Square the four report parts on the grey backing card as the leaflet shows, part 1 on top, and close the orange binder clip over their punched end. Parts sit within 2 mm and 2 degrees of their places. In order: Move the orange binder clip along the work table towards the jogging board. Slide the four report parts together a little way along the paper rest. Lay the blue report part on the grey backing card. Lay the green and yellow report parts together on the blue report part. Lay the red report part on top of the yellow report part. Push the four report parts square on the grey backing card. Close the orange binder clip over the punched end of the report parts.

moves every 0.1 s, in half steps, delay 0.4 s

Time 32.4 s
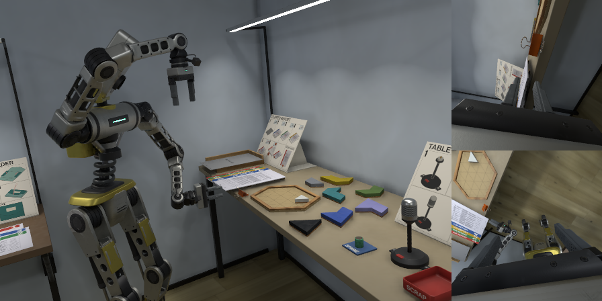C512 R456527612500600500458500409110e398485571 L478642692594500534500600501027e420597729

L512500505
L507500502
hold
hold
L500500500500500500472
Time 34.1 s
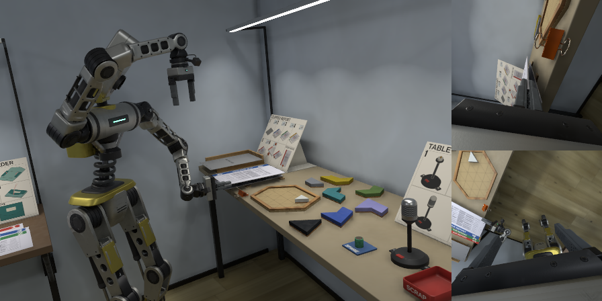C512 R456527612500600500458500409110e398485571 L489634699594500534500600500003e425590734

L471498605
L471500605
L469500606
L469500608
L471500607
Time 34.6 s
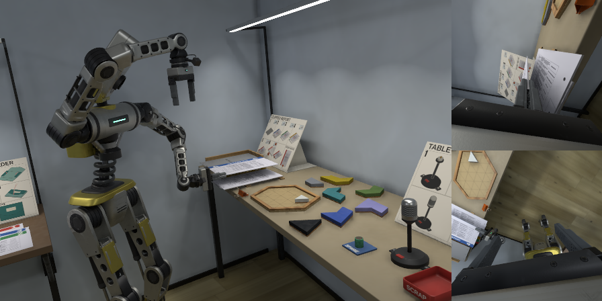C512 R456527612500600500458500409110e398485571 L482630722594500534500600500003e423576748

L471500605
L471500605
L471500605
L471502601
L481514582
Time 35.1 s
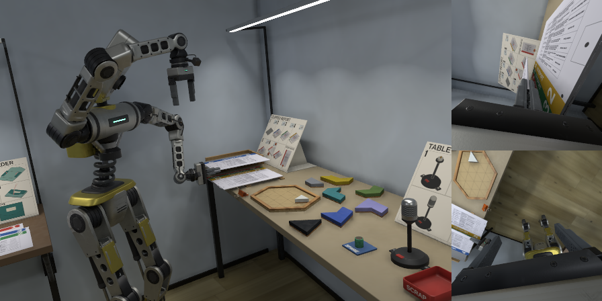C512 R456527612500600500458500409110e398485571 L475630751594500534500600500003e421563755

L490526556
L500532531e491536490
L506530513e495534489
L505518503e498522492
hold
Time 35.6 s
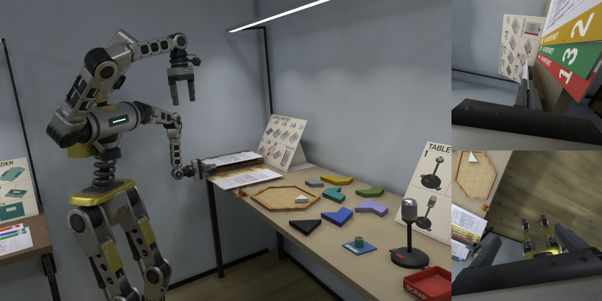C512 R456527612500600500458500409110e398485571 L468633776594499534501600500003e419560757

hold
L502500499502500499512
hold
hold
L498500499
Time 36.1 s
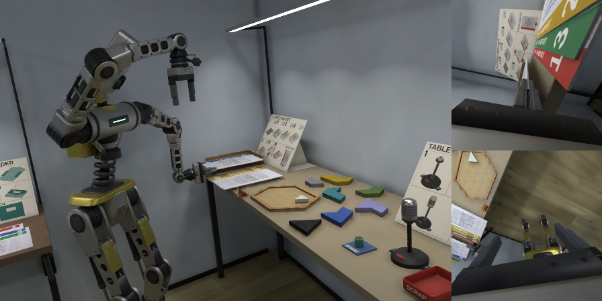C512 R456527612500600500458500409110e398485571 L469638779594500535500600500003e418566756

L493500496
L457500480
L423500461500500500510
L419502439
L440502423
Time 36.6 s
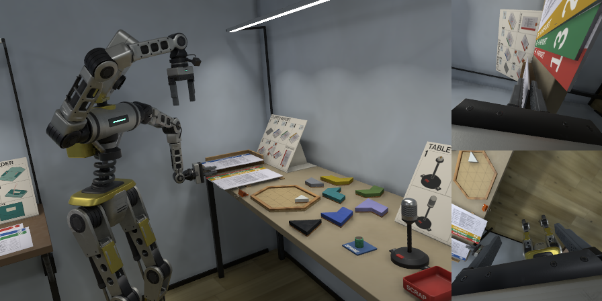C512 R456527612500600500458500409110e398485571 L469638779594499534501600501015e418566756

L477504415
L507506413
L527506410
L534506410
L534508410500500500500
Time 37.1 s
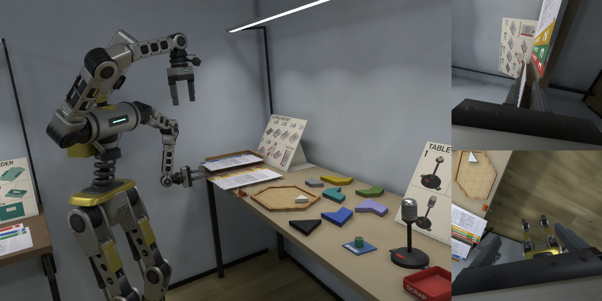C512 R456527612500600500458500409110e398485571 L452638765594500535500600501025e414568756

L534508410
L534508410
L534508410500500500500
L534508412e513542463
L532508412e516540460
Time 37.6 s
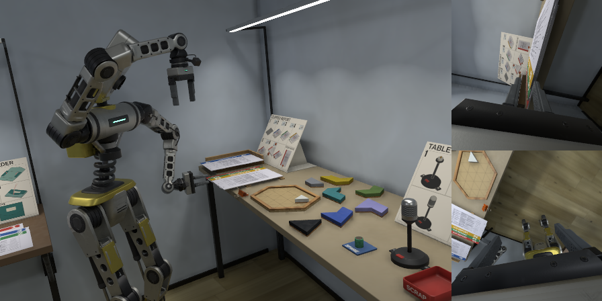C512 R456527612500600500458500409110e398485571 L460640740594499535500600501025e415574752

L530508419498500501500e508540461
L526508429e493538467
L518504452e491528475
L509502473
hold
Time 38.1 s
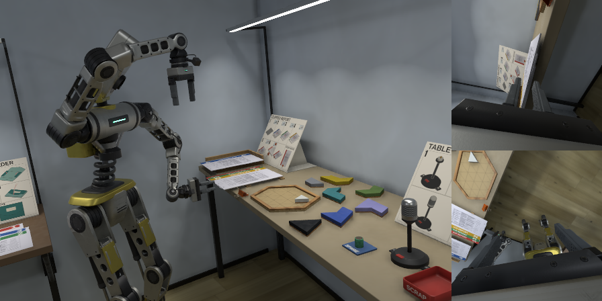C512 R456527612500600500458500409110e398485571 L469642716593499536500600501025e418585743

hold
hold
L500500500
L504500501
L528500511
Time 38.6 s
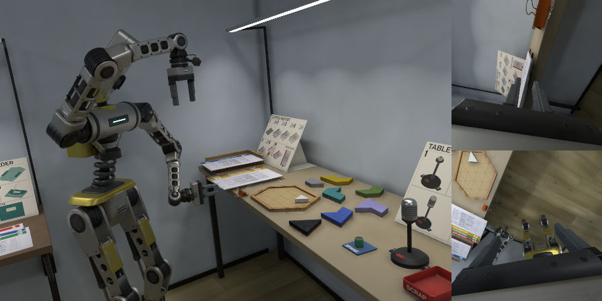C512 R456527612500600500458500409110e398485571 L472643707593500536500600500025e417592738

L549500522
L549500520
L537500515
L523500510
L514500505
L507500502
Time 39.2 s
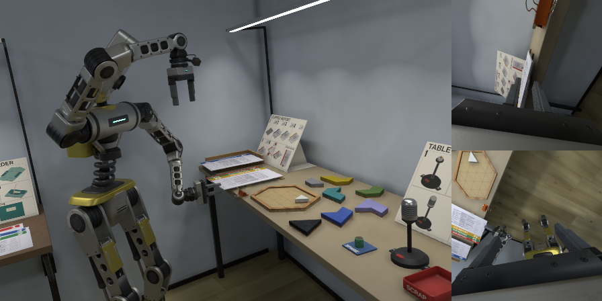C512 R456527612500600500458500409110e398485571 L477643709593499536500600500025e419590738

hold
L500500500
L499500498500500500482
hold
L500500500
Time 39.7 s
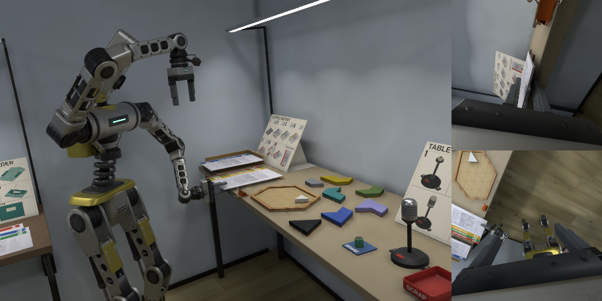C512 R456527612500600500458500409110e398485571 L484643711593500536500600500025e420589738

hold
L500498500500500500494
L500496500
L500494500
hold
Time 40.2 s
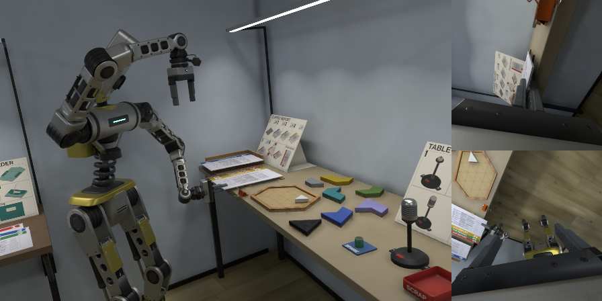C512 R456527612500600500458500409110e398485571 L484643711593500536500600500006e420589738

hold
hold
L499466502503500497500
L498436507
L495434526505500495500
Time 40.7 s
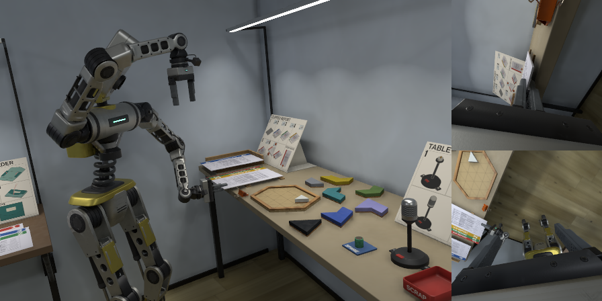C512 R456527612500600500458500409110e398485571 L484642711593501536500600500005e421589739

L490452546507500494500
L484470571
L479484589
L474494602503500495500
L473498607
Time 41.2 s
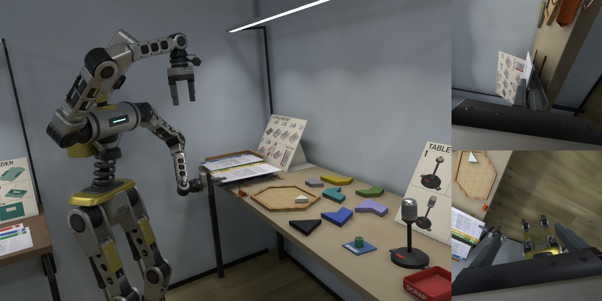C512 R456527612500600500458500409110e398485571 L483633714593501536499600500005e421582744

L473500607505502496500
L473500607
L473498607
L473498605
L476504596
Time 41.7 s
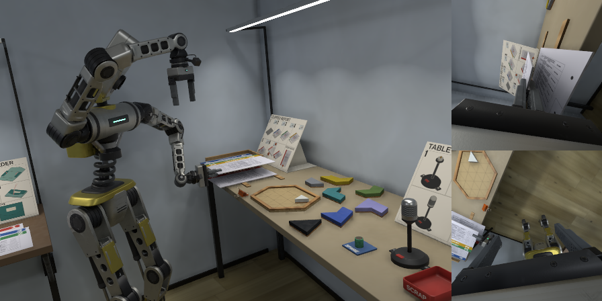C512 R456527612500600500458500409110e398485571 L477630738594499535501600500005e420567754

L484514579503500497500
L493524550
L500530523
L504522505
L502512501
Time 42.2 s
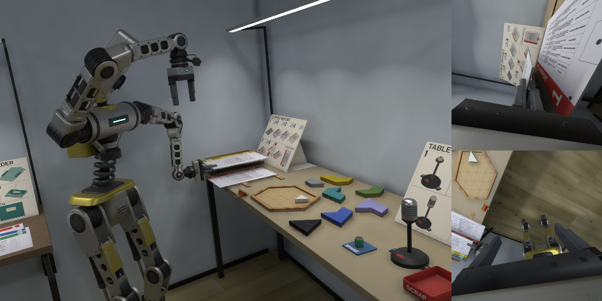C512 R456527612500600500458500409110e398485571 L470631766594499534501600501005e419560757

hold
hold
hold
L499498498503500497513
hold
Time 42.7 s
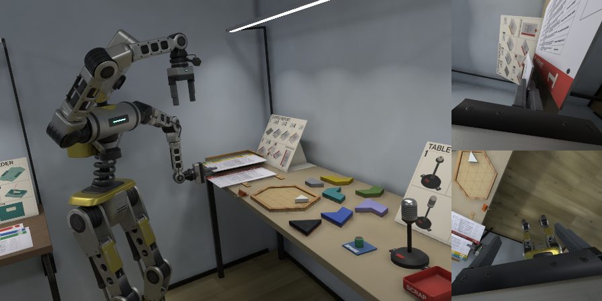C512 R456527612500600500458500409110e398485571 L470637773594499534501600501005e417565756

hold
L500500500
L493500498e506500498
L459500480
L424502458500500500507
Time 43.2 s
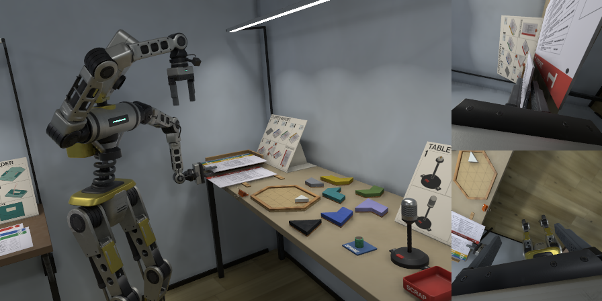C512 R456527612500600500458500409110e398485571 L470637773594498534502600502018e417565756

L424502436
L449504419
L487510406500498500500
L520514399498498501500
L536514397498498501500
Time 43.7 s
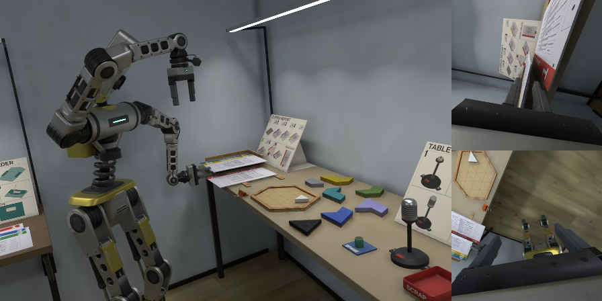C512 R456527612500600500458500409110e398485571 L459637767594498534502600502025e416566756

L538516396
L539518398498498501500
L537518401e511552458
L534516406
L529512417501498502500
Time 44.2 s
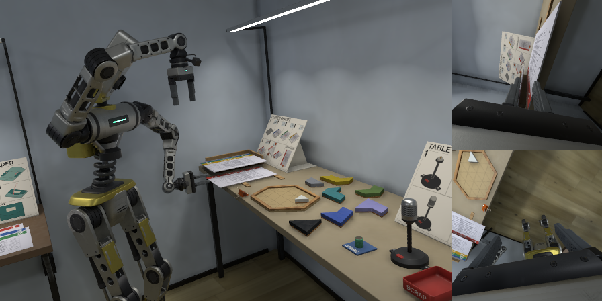C512 R456527612500600500458500409110e398485571 L460640741593499536501600501025e414574753

L520508445
L512504470498500501500
L505502488
hold
hold
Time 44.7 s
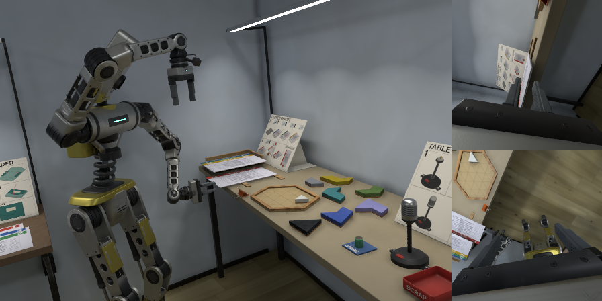C512 R456527612500600500458500409110e398485571 L469644716592499538500600501025e416587742

L526502512
L551502521
L554500523
L540498516
L522498511
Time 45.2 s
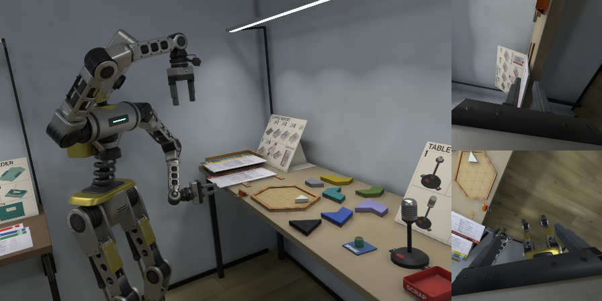C512 R456527612500600500458500409110e398485571 L471644714593500538500600500025e416589740

hold
hold
L500500500500500500475
hold
hold
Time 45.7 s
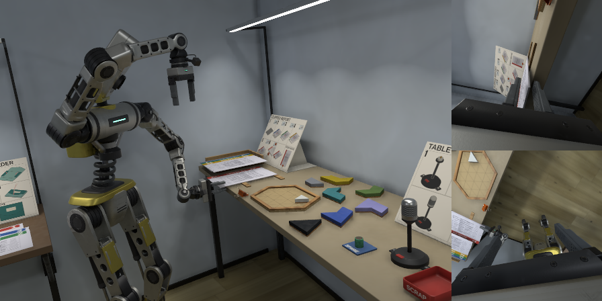C512 R456527612500600500458500409110e398485571 L481644718593500538500600500025e420587741

hold
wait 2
L503492489
L508486475
L513484465
L516490458
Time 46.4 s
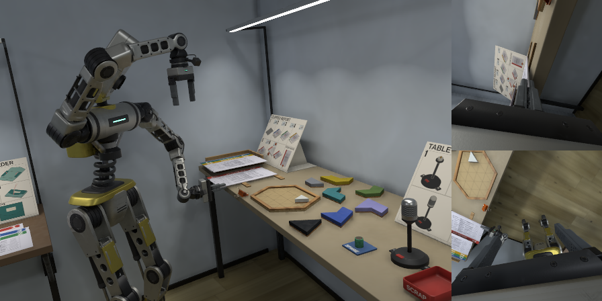C512 R456527612500600500458500409110e398485571 L481644718593500538500600500003e420587741

L517492456503500497500
L516492458
L510484475
L503472489
L501450504
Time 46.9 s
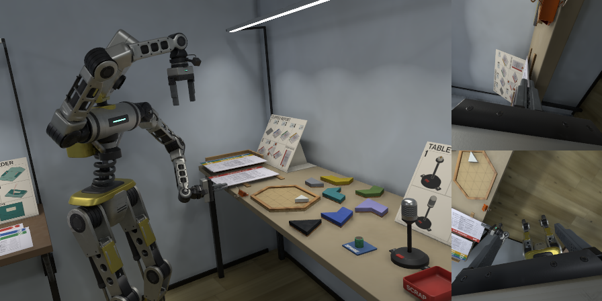C512 R456527612500600500458500409110e398485571 L484642710592500538500600500003e421589738

L495438514503500497500e514458536
L490448540
L485468568503502497500
L479486591
L476496602501502498500
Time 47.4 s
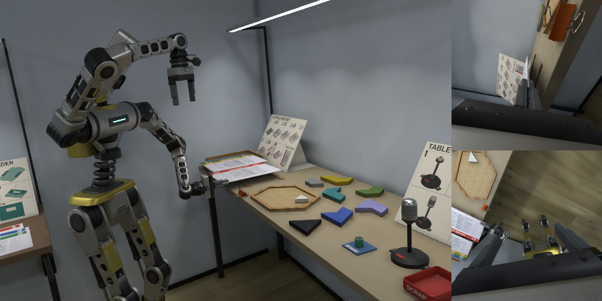C512 R456527612500600500458500409110e398485571 L486633706592500538500600500003e422588738

L475500606501502498500
L476500608
L476500608504502499500
L476502604
L479510591
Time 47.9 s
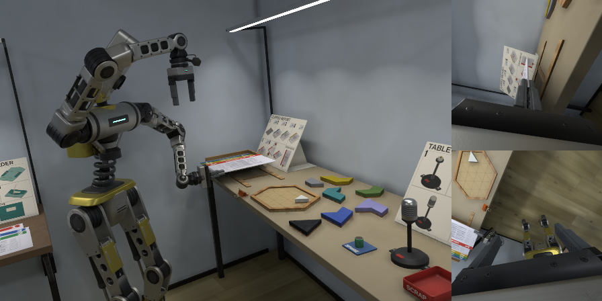C512 R456527612500600500458500409110e398485571 L481628727593499536501600500003e423573750

L485518573501500498500
L494526545
L499532519502500499500
L501524504
L500512500
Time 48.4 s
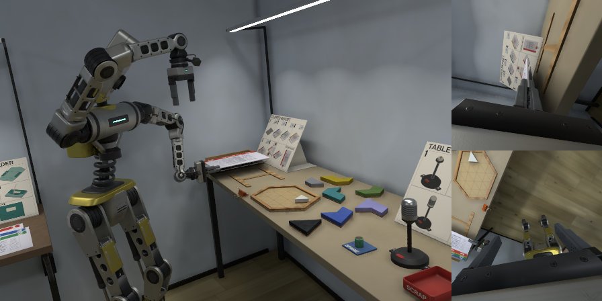C512 R456527612500600500458500409110e398485571 L475630754594499534501600501003e421561756

hold
L500500500
hold
hold
L500498500500500500512
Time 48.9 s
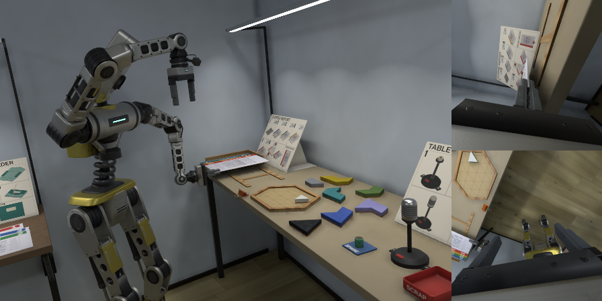C512 R456527612500600500458500409110e398485571 L474636759594499534501600501003e419566755

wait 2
L499502498
L495500495500500500503
L464498483501500502500
L434492472498500507514
L439480475493500514500
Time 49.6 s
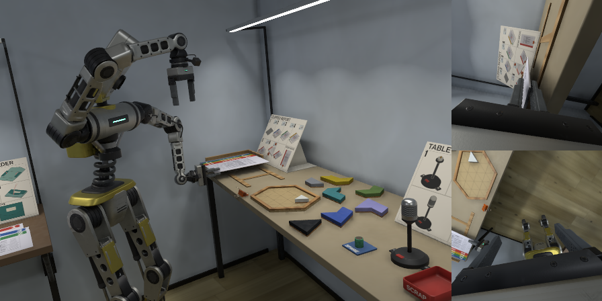C512 R456527612500600500458500409110e398485571 L474635759594499534501600501015e419565755

L465468485492500523518
L485460492489500530500
L494454491487500535517
L496452493487500537500
L496454493487500537514
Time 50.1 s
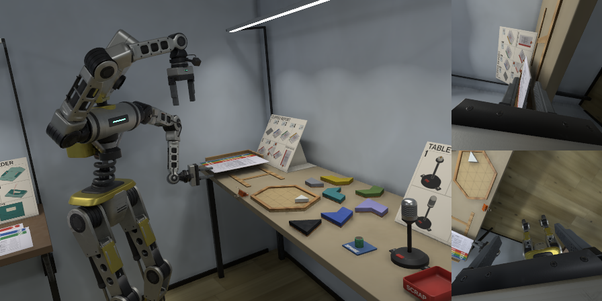C512 R456527612500600500458500409110e398485571 L464633754594505534495600499032e419562757

L501456496487500535500
L506458498487500535510e527378462
L516462500487500535500
L526466503487500535504
L537470507487500535500
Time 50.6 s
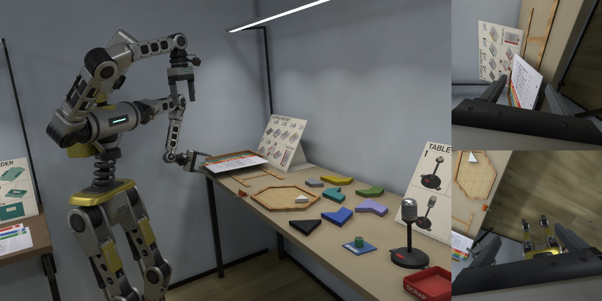C512 R456527612500600500458500409110e398485571 L462621752587538532464592488081e430533756

L546474508485500537503
L553476511485500537500
L555476512487500537503
L555476512487500537500
L553476512487500537503
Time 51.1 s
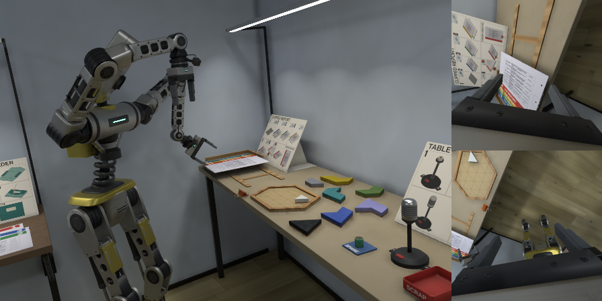C512 R456527612500600500458500409110e398485571 L467612752569568525436574477095e434503743

L553476512487500537500
L553476512487500537503
L553474511485500537500
L551474511485500537503
L551474511487500537500
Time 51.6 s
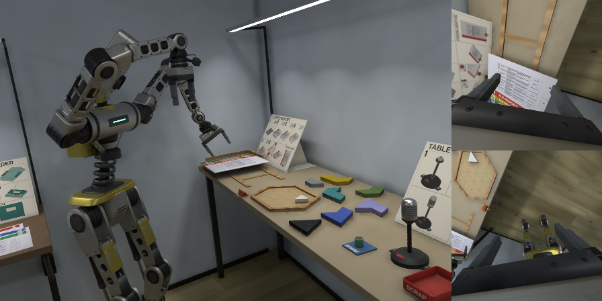C512 R456527612500600500458500409110e398485571 L482605755542589516416545470104e432490734

L549474512489500534500
L531484506493500521500
L509494502
hold
hold
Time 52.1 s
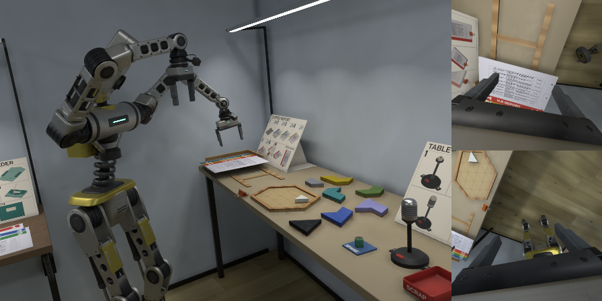C512 R456527612500600500458500409110e398485571 L497598758510599504406510466110e437499737

L501502502
R500508500e500506500 L501508502e496512507
R500520500e500520500 L500520500e496524507
R500534500e500534500 L500534500e499536502
R500544500e499542498 L500546500e502544499
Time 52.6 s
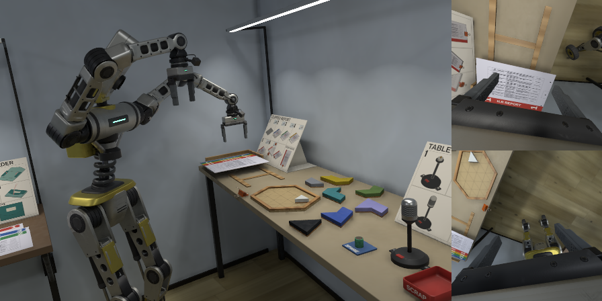C512 R456527612500600500458500409110e398485571 L500595759500600501406501466110e442504737

R500554500e501546496 L500554500e502550501
R500552500e501546496 L500552500e502548501
R500546500e500544500 L500544500e502544499
R500542500e500542500 L500542500e500544500
R500542500e500542500 L500542500e500544500
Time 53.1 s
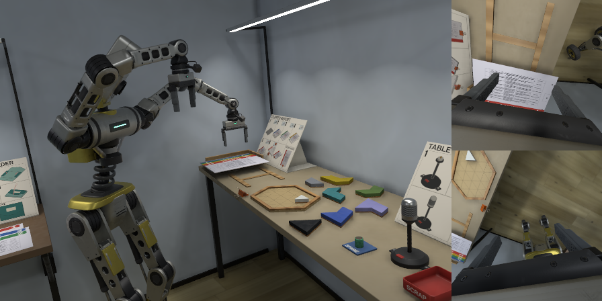C512 R456534612500600500458500409110e398491571 L500602759501600501406501466110e441511738

R500540500e500542500 L500540500e500542500
R500540500e500542500 L500540500e500542500
R500542500e500542500 L500542500e500544500
R500544500e500542500 L500544500e500544500
R500540500e501542502 L500540500e500542500
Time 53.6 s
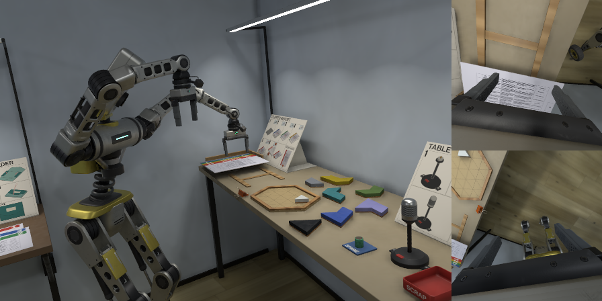C512 R456547612500600500458500409110e398503570 L500615759500600501406501466110e442523738

R500530500e499540504 L500530500e498536499
R500516500e499526504 L500516500e498524499
Le500508500
hold
hold
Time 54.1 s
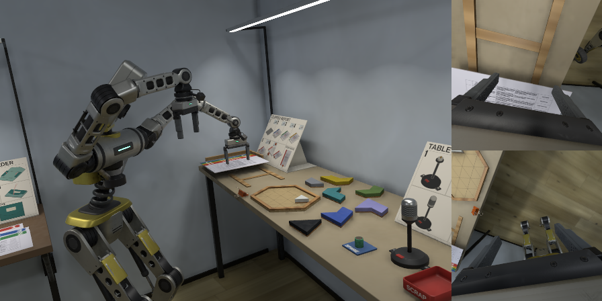C512 R456558612500600500458500409110e398515570 L500627759501600501406501466110e442535738

hold
hold
L501526498498500501500
L503550495
L503560495
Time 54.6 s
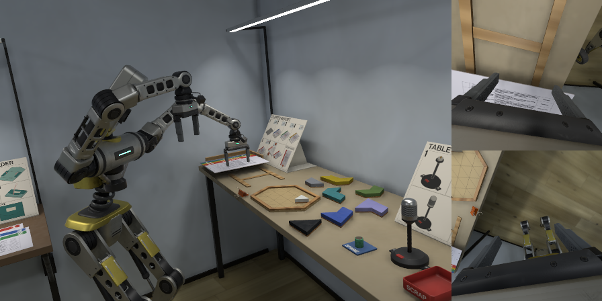C512 R456560612500600500459500409110e398518571 L500629759501600501406501466110e441537738

L503554497500498500500
L497538511
L491522527500500500500
L483508544
L478502558
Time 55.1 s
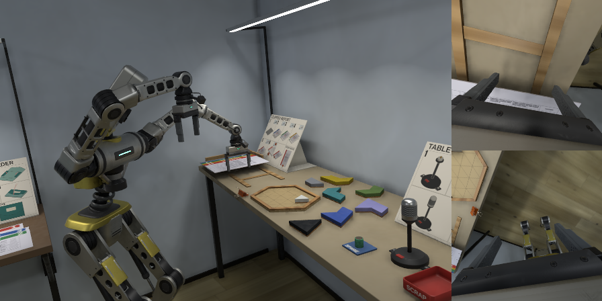C512 R456560612500600500458500409110e398518571 L501637758500600500406500466110e444542739

L476500565
L474502565
L476502565
L476500565
L479500560
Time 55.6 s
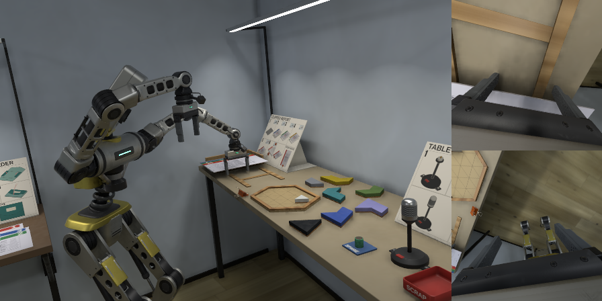C512 R456560612500600500458500409110e398518571 L498643767500600500406500466110e443548743

L482500548
L487500535
L494500524
L509500516
L516502514
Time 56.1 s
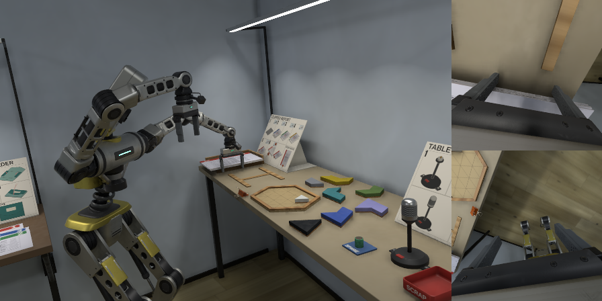C512 R456560612500600500458500409110e398518571 L492643784500600499406500466110e438555749

L516502498
L509502479
L490500470
L464498475
L449498479
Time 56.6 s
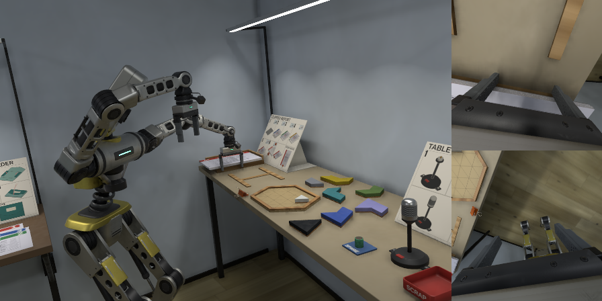C512 R456560611500600500458500409110e398518571 L492643789500600499406499466110e439561750

L438500477
L427500474
L422500472
L427500474501502502500
L454500490499512502500
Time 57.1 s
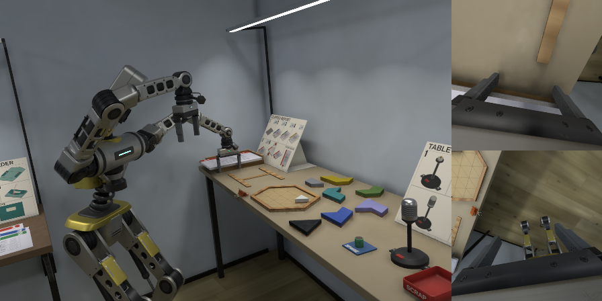C512 R456560612500600500458500409110e398518571 L486643784500600500406500466110e435550750

L481500507498522501500
L495502518500532500500
L496500522501536502500
L496500524501538502500
L499500525500536500500
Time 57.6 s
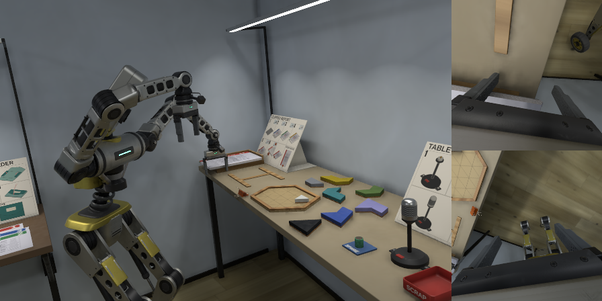C512 R456560612500600500458500409110e398518571 L469643778500600500405500469110e428537748

L504500524500526500500
L510500520500516500500
L514500515500508500500
L513500509
L511500509
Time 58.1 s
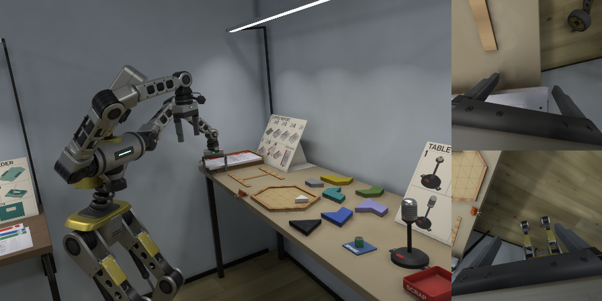C512 R456560612500600500458500409110e398518571 L468643784500600500400500501110e424540751

L510500508
L510500506
L507500504
L504498499
L500496492
